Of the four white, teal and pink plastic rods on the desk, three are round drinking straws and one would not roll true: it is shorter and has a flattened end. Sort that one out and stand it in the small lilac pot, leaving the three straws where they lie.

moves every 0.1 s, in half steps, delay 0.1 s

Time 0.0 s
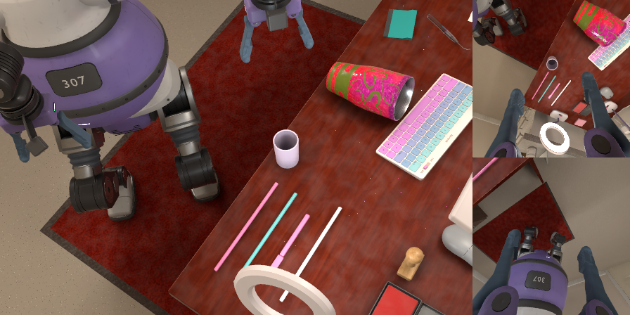C558 R394695379500600500402500482100e315651388 L496684417500600500598500518100e509643495

hold
L503508506500502500500
L506522513497508500500
L515546519493514498500
L522572521490522498500
L521588505489528499500
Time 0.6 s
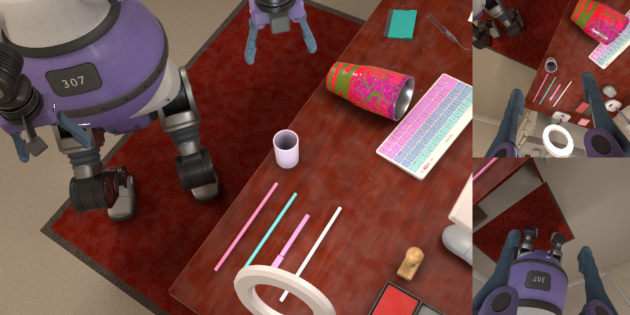C558 R394695379500600500402500482100e315651388 L499691420501600496600500510100e512650498

L518594481487528501460e525608501
L516592461487528501460e509548495
L516586448489528499460e504514486
L513574445490524501462e501488480
L509562447491518502500e496454474
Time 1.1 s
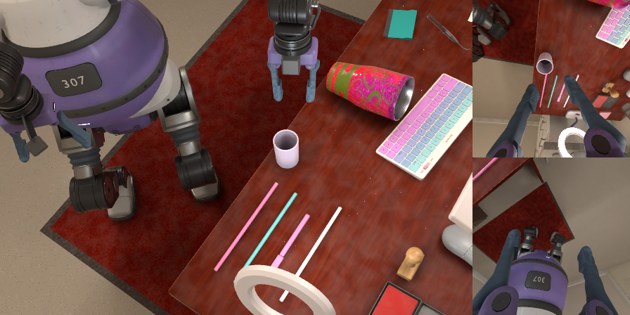C558 R394695379500600500402500482100e315651388 L503716412497599485598501483041e518672499

L509552447492516500500e494446463
L508554437490518501500e493454447
L506562425490522504500
L503566419490524504500
L502566418487524504500
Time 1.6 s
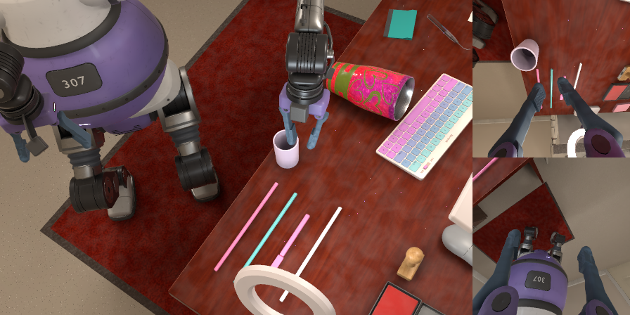C558 R394695379500600500402500482100e315651388 L505733395492597479593501464024e516660486

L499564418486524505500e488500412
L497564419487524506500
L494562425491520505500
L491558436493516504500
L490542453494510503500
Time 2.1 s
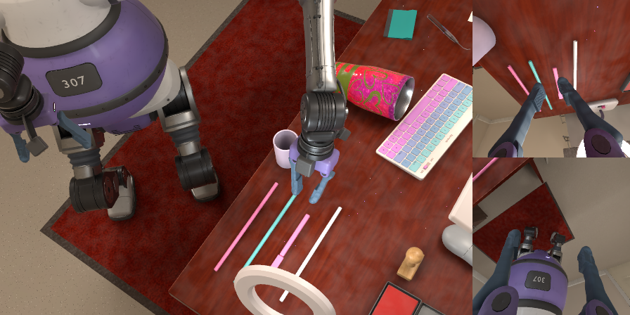C558 R394695379500600500402500482100e315651388 L505751374482595474584500445024e513661462

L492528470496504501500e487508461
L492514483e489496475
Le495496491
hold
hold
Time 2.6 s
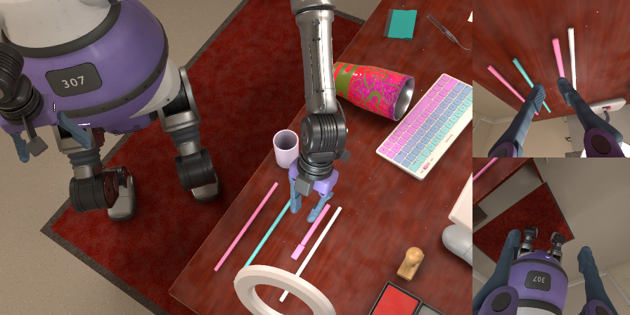C558 R394695379500600500402500482100e315651388 L504756369481594472582500443024e510664453

L510496505500500500494
L525492510
L540496518
L547500525
L538506522
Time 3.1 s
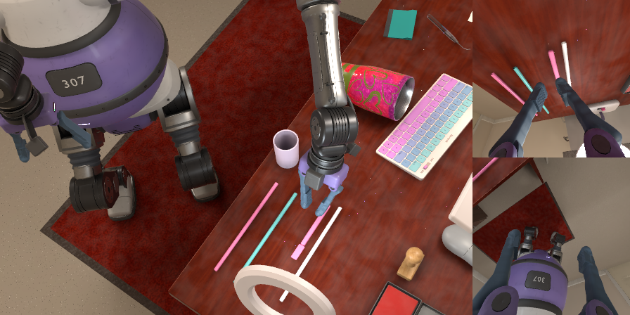C558 R394695379500600500402500482100e315651388 L511755372481594472582500443018e511665456

L523508514500502500500
hold
hold
L500500500
hold
L500502500
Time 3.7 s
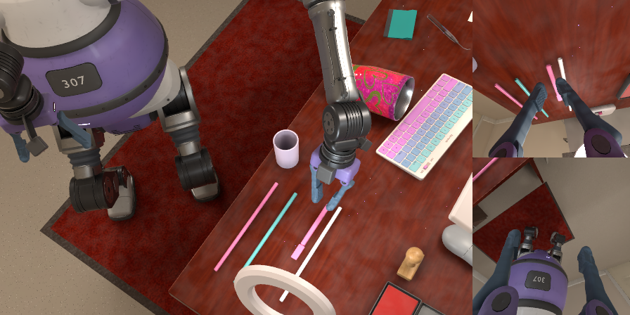C558 R394695379500600500402500482100e315651388 L515756374481594472581500442018e513667459

L499512499
L497524497
L497534497e494506481
L497536497e487496471
L497530497e485492465
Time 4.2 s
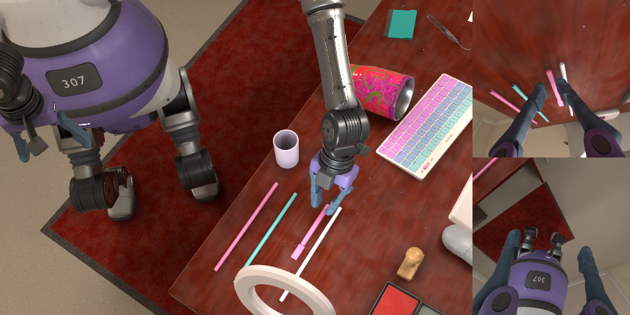C558 R394695379500600500402500482100e315651388 L514762374480594472581500442018e512668457

L500522497e486492472
L501514499e490494480
L500510500500500500489e492494488
Le496500493
L500508500
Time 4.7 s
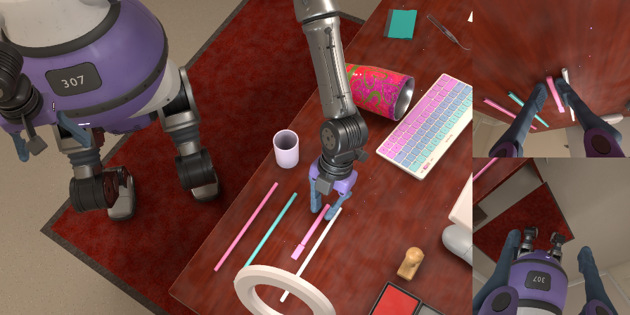C558 R394695380500600500402500482100e315651388 L514766373480594472581500442012e509666450

hold
hold
hold
hold
hold
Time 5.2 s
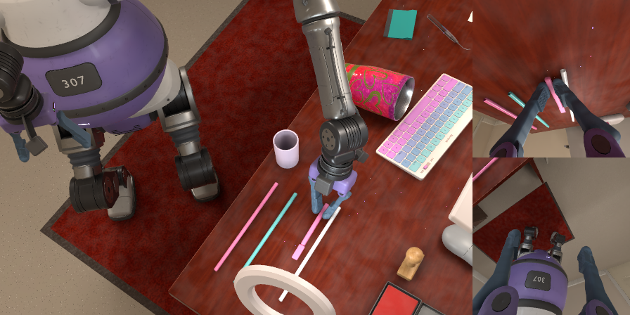C558 R394695380500600500402500482100e315651388 L514766373480594472581500442009e509666450

hold
hold
L503504500
L501490501
L500472503501500499500
L497440508509504495500
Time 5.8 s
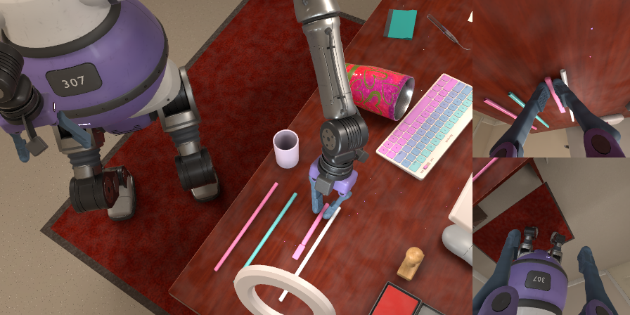C558 R394695379500600500402500482100e315651388 L514766373480594472582500442009e509665451

L493418517518508490500
L490410525527514482500e473430497
L488412535535518474500e468434491
L488414540539520468500e466440492
L486418545537520467500e473454497
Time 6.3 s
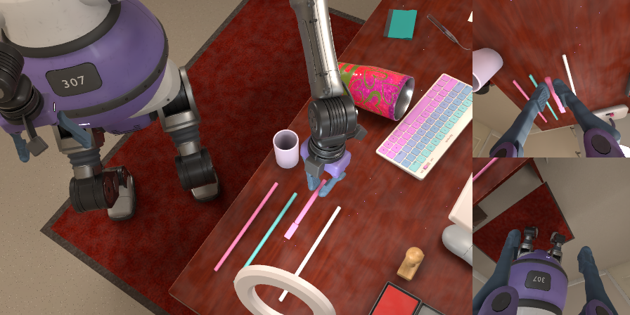C558 R394695379500600500402500482100e315651388 L512745379492599492575501434009e504650452

L485424549537520467500e480466502
L483430550537518464500e486476502
L483434550536518462500e486480499
L482440551533520462500e486480499
L483448553532520461500e489484497
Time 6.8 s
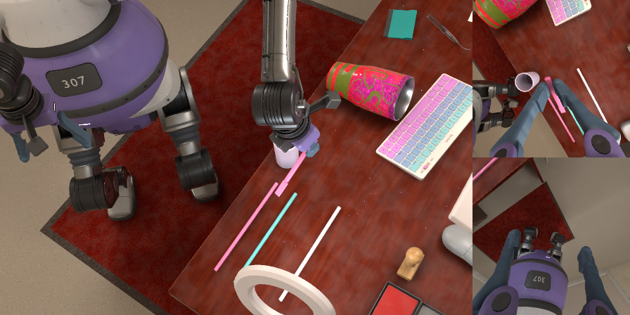C558 R394695379500600500402500482100e315651388 L508725392526594523563502422009e499640452

L483456550529520461500e491492492
L482466549528518459500e485492486
L482474546528518459500e477488478
L485484537523516463500e483498475
L490494531517514468500e489506475
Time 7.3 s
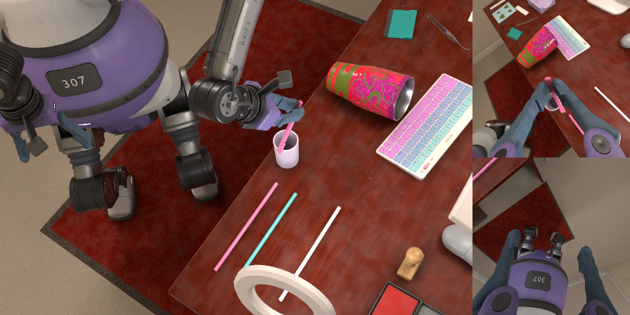C558 R394695379500600500402500482100e315651388 L503714406564568537548503412009e495637450

L493500522513510478500e488504478
L495502512509506486500
L497502505505502493500
hold
hold
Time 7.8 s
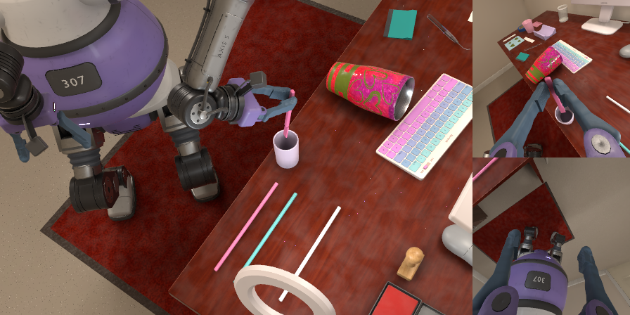C558 R394695379500600500402500482100e315651388 L501713411579550537540503409009e492637445

hold
L500516500
L501534501
L501552501
L500566500
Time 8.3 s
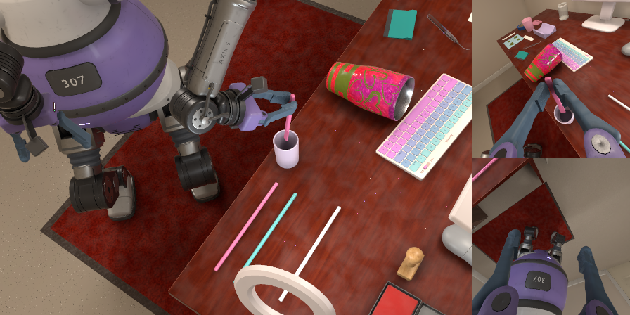C558 R394695379500600500402500482100e315651388 L501718411578550537541504409009e492639443

L499572499499500501500
L499568499
L500550500
L500534500
L500516500
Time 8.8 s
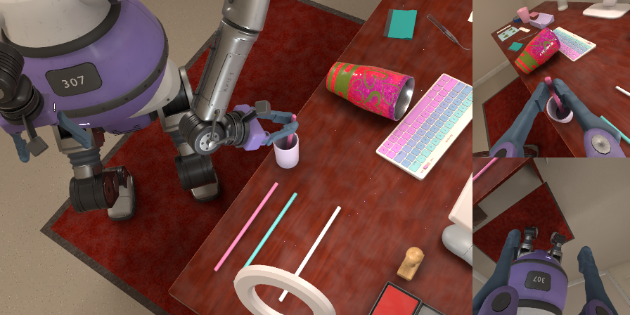C558 R394695379500600500402500482100e315651388 L501735411578550537541503409009e491648435

hold
hold
L500500500500500500526
hold
hold
hold
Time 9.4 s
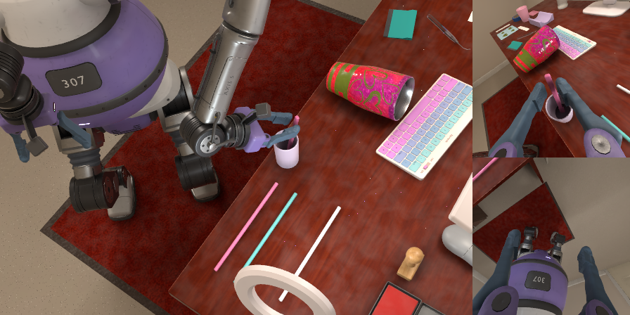C558 R394695379500600500402500482100e315651388 L501736411578550537541503409030e491650434

L496496498
L489490494
L477476489500500500526e497496500
L464460484e499496501
L457448479500500500540e499498501
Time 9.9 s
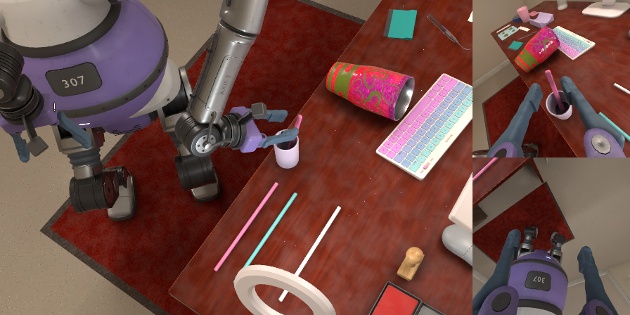C558 R394695379500600500402500482100e315651388 L499734410578550537541503409035e490649434

L452438476500500500540e497496500
L457442479500500500536e496496498
L470458487e496498498
L483478493e499502499
L495492497
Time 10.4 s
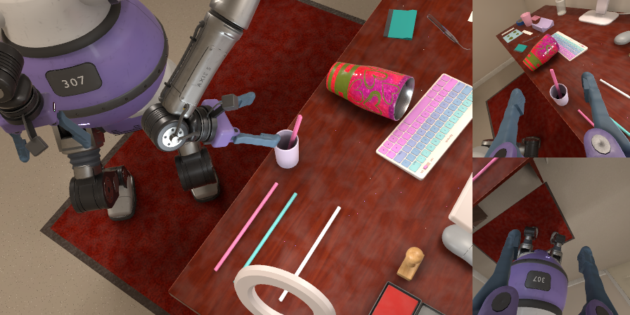C558 R394695379500600500402500482100e315651388 L487719405578551536541503409100e490648434

hold
hold
hold
hold
hold
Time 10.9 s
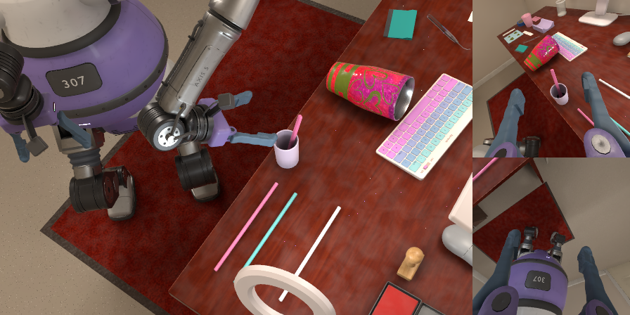C558 R394695379500600500402500482100e315651388 L486718404578551537541503409100e490648434

hold
hold
hold
hold
hold
